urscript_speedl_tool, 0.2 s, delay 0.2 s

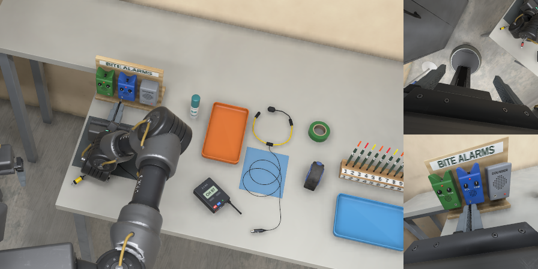R -101 1634 1050, 20 14 97, 98 0 -20, 6. L -332 1311 640, 0 100 0, 99 0 17, 110. Camera 1686, 7 86 51, 100 -8 0

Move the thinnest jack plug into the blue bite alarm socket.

speedl(in_tool([0.000, 0.000, 0.000, 0.00, 0.00, 0.00]), a=5) # right
rq_move(254) # right
speedl(in_tool([0.000, 0.000, 0.000, 0.00, 0.00, 0.00]), a=5) # left
rq_move(0) # left
